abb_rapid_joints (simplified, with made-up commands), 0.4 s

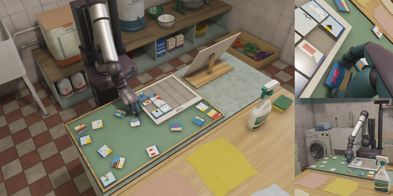R joints 6 6 -10 128 55 17 -71, 450 -54 25, 2 0 -100, 100 8 2, 47, tips 15 16 124, 23 77 125, 6 77 125, -10 40 64, -21 40 58. Torso joints 511. Base. Camera 1216 -446 950, -60 37 -70, 57 82 -5
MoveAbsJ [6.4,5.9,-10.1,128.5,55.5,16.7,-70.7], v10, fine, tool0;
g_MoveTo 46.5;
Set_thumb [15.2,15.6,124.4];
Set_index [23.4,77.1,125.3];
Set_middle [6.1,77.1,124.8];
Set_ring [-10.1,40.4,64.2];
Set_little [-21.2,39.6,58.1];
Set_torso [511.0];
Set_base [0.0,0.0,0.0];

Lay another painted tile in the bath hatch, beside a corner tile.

MoveAbsJ [5.2,4.2,-11.1,127.8,49.8,17.8,-64.7], v20, fine, tool0;
g_MoveTo 30.1;
Set_thumb [16.2,34.6,121.4];
Set_index [23.4,67.7,124.3];
Set_middle [6.4,67.6,122.9];
Set_ring [-10.1,40.4,61.2];
Set_little [-21.1,39.9,54.7];
Set_base [-0.1,-0.1,0.0];
